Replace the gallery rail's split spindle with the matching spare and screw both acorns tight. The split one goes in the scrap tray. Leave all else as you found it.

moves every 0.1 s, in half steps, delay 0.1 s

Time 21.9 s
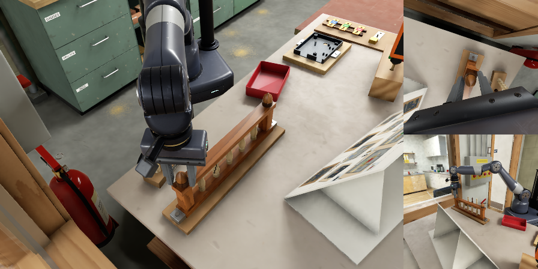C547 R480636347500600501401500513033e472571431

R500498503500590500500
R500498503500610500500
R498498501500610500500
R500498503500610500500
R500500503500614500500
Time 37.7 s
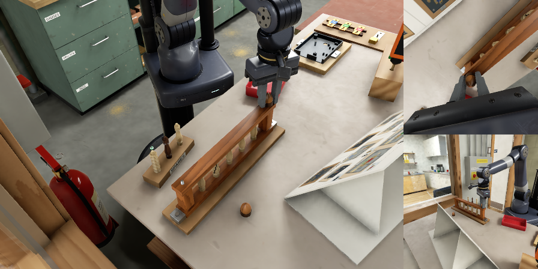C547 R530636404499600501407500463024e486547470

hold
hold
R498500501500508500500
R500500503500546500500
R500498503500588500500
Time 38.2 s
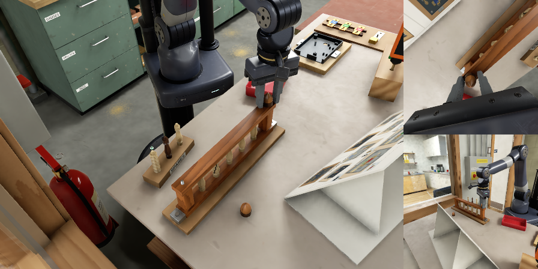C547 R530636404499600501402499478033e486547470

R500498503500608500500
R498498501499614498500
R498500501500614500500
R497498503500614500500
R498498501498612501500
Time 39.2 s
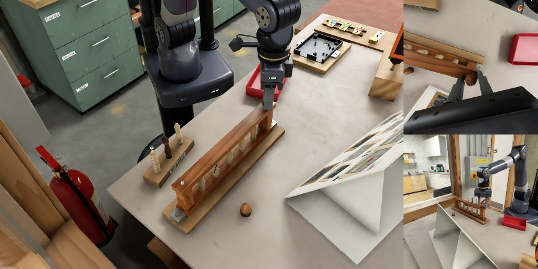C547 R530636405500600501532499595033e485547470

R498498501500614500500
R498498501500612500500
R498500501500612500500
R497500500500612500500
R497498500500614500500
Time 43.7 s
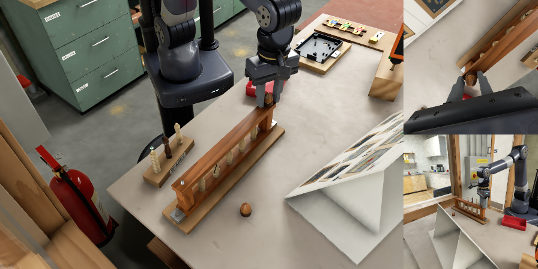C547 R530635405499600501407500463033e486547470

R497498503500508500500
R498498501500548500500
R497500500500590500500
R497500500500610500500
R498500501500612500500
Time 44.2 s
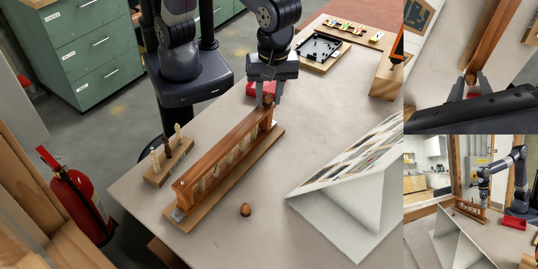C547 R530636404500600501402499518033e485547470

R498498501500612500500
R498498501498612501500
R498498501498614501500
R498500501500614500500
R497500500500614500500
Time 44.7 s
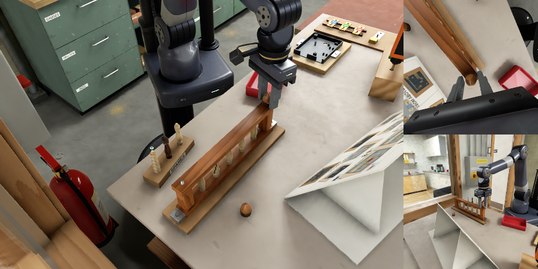C547 R530635405499600501460499591033e485547470

R497498500500610500500
R498498501500610500500
R498498501500612500500
R498500501500614500500
R498500501500614500500
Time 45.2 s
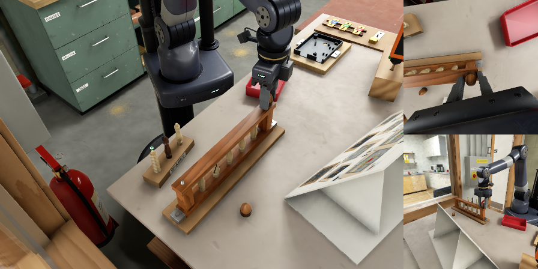C547 R530635405500600501561499580033e485547470

R498498501500612500500
R498498501498612501500
R498498501498614501500
R498500501500612500500
R497500500500612500500
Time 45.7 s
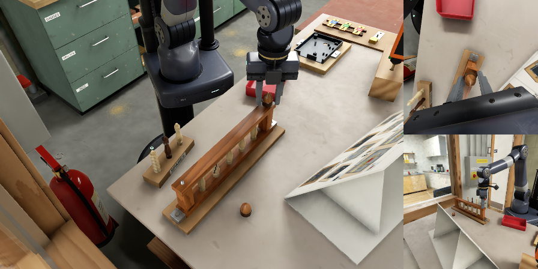C547 R530636405499600501597501474033e485547470

R497498500500612500500
R498498501500612500500
R498498501500604500467
R498500501500564500500
R498500501500524500500
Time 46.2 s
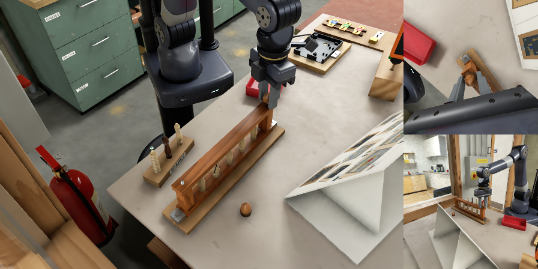C547 R530635405500600502539502408025e485547470

hold
R500500500499492498500
R500500500500452500500
R500500500500410500500
R500500500500390500500
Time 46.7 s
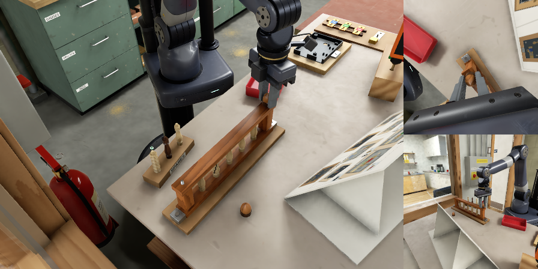C547 R530635405499600501567501425024e485547470

R500500500500388500500
R500500500502386499500
R500500500502386499500
R500500500502386499500
R500500500500386497500
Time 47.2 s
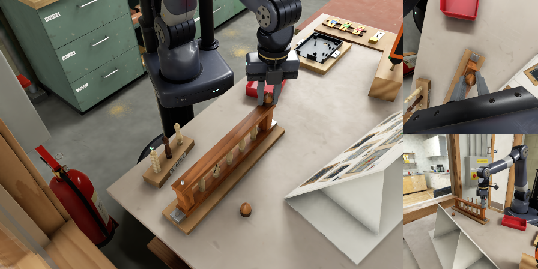C547 R530635405499600501597501522024e486547470

R500500500500386497500
R500500500502388499500
R500500500502386499500
R500500500502386499500
R500500500502386499500
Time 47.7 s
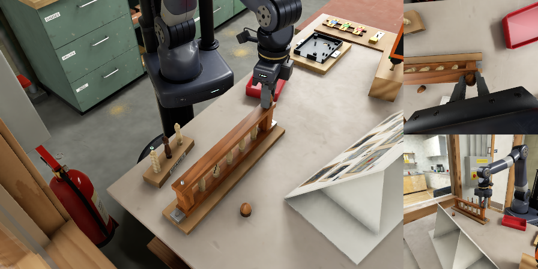C547 R530635405499600501537500593024e486547470

R500500500502386499500
R500500500502386499500
R500500500502386499500
R500500500502386499500
R500500500502388499500
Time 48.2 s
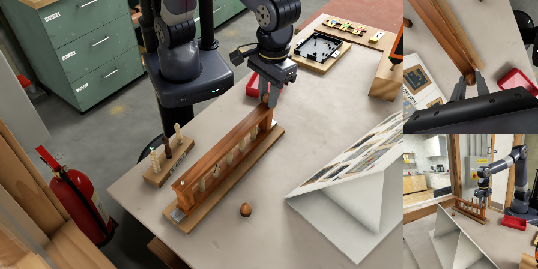C547 R530635405500600501428499569024e485547470

R500500500502388499500
R500500500502386499500
R500500500500386500500
R500500500500396500500
R500500500500436500500
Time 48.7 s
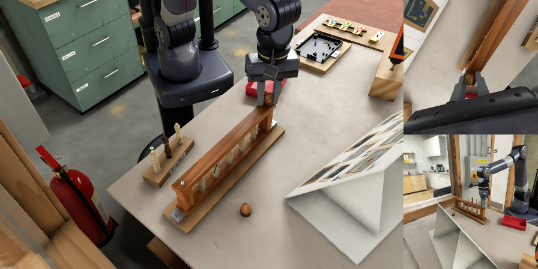C547 R530635405499600501404500473024e485547470

hold
R500500500500496500500
hold
hold
R500500500500502500510
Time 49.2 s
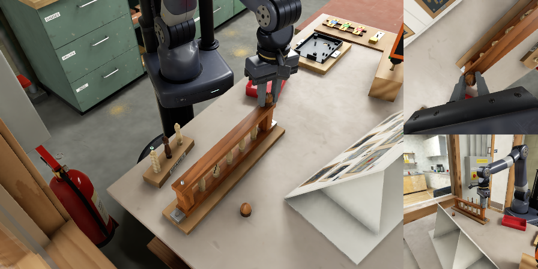C547 R530635405499600501407500462024e485547470

R500500500500502500509
hold
hold
R497498500500508500500
R497498500500548500500
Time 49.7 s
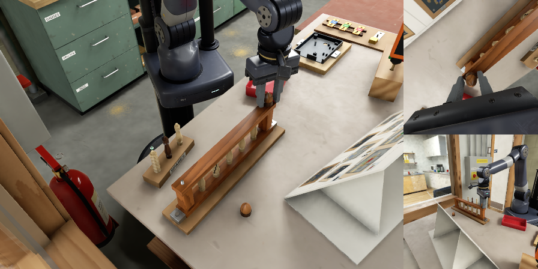C547 R530635405499600501406500465033e486547470

R497498500500590500500
R498498501499608498500
R498498501499610498500
R498498501500614500500
R498500501501614502500
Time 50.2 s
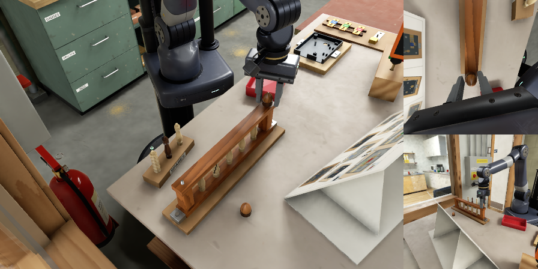C547 R530635404500600501412500548033e485547470

R498500501500612500500
R498500501498614501500
R498498501500614500500
R498498501500612500500
R497498500500612500500
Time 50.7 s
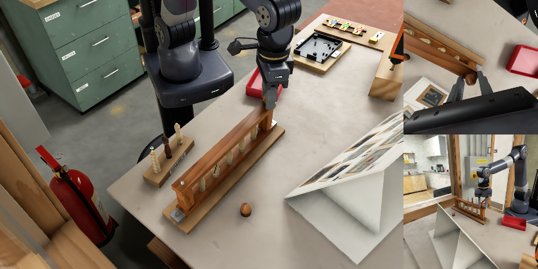C547 R530635405500600501512499599033e485547470

R498500501500610500500
R498500501500614500500
R498498501500612500500
R497498500500612500500
R497498500500614500500
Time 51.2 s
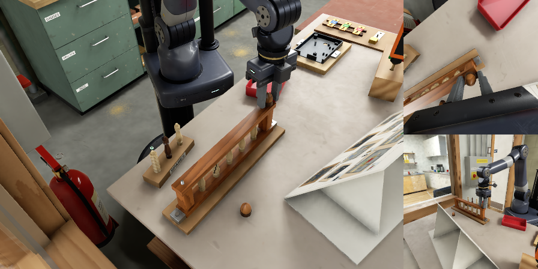C547 R530635404500600501593500537033e485547470

R498500501500612500500
R498500501500612500500
R498500501500612500500
R498498501500614500500
R498498501500614500500
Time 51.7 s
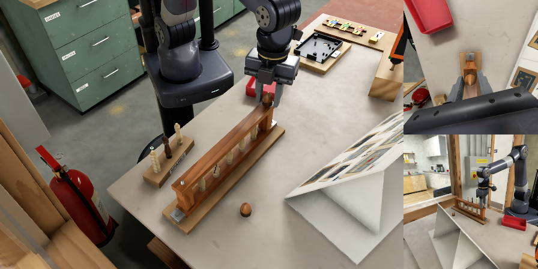C547 R530635405500600501577501436033e485547470

R498498501500604500467
R497500500500564500500
R497500500500520500500
hold
R499500498500492500500
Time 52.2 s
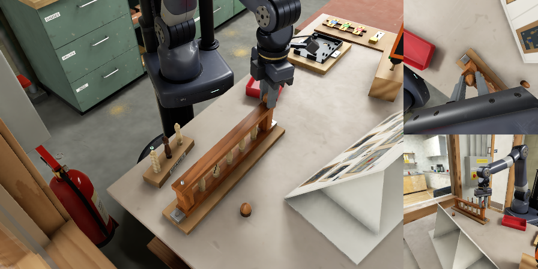C547 R530635405500600502537502407024e485547470

R499500498500452500500
R499500498500410500500
R499500498500390500500
R499500498500386500500
R499498498499386498500
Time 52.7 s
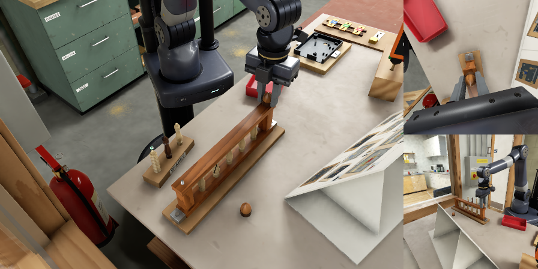C547 R530635405499600501586501450024e485547470

R499498498502384499500
R499500498502384499500
R499500498500386497500
R499500498499384498500
R499500498500384497500
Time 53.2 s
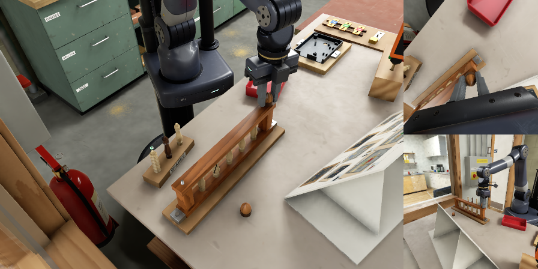C547 R530635405499600501580500561024e485547470

R499500498502386499500
R500498500502386499500
R500498500502386499500
R500500500502386499500
R500500500502388499500
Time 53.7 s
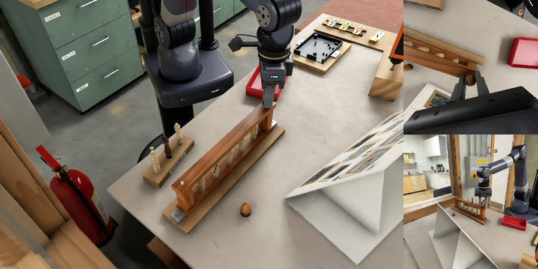C547 R530635405499600501485499599024e485547470

R500500500502386499500
R500498500502386499500
R500498500502384499500
R500500500502386499500
R500498500502388499500
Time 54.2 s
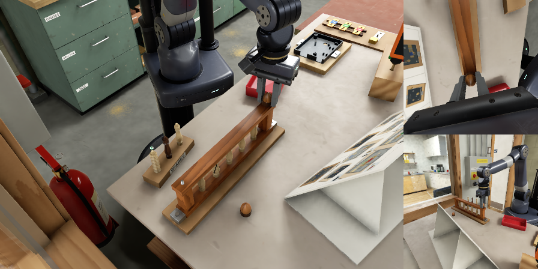C547 R530635405499600501406499533024e485547470

R500496500500388500500
R497494500499396498500
R498494501499436498500
R498498501500476500500
hold
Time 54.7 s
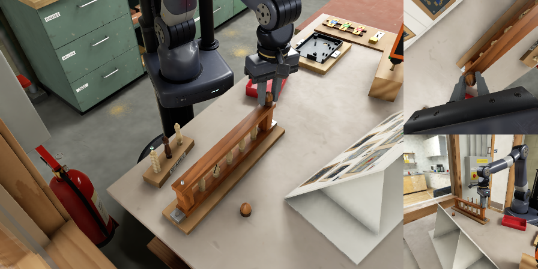C547 R530634405499600501407500463024e485547471

hold
R502482499500506500500
R509468492500514500500
R527470482500528500500
R544486471500542500500
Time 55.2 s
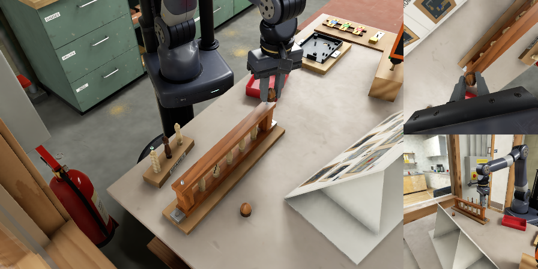C547 R533630403499600501404500474024e487548469

R551518467500552500500
R551552467499560498500
R544578471499568498500
R536590475499572498500
R532596479499572498500
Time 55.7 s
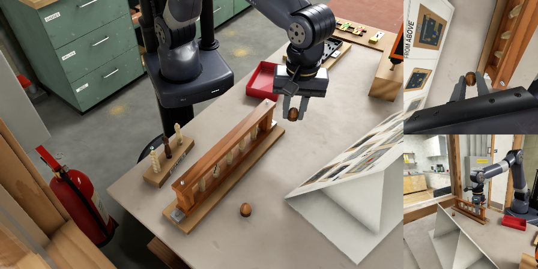C547 R546645394499600501405499532024e498557457

R527592482499568498500
R517574489500550500500
R506552495500530500500
R502530499499514498500
R498514501499504498520
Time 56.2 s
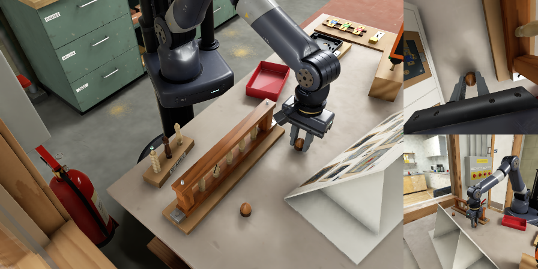C547 R551664391500600501426499567024e504565450

R497504503
hold
hold
hold
hold
R498474501
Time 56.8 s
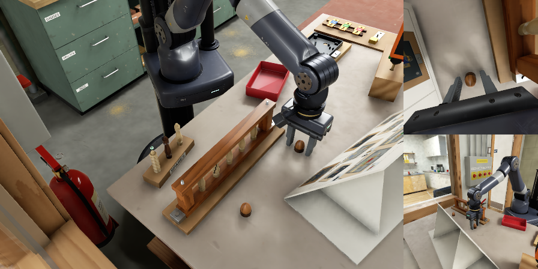C547 R550664391500600501426499567044e504565450

R497450503
R488432507
R478424511
R470412515
R463404518501498502500
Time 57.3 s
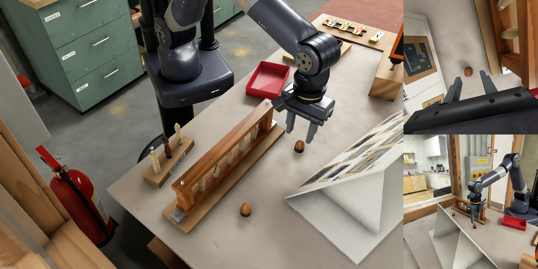C547 R548649393500600501426500567044e498558456

R457404523
R451410526
R447442527
R444476526500498500500
R449514527
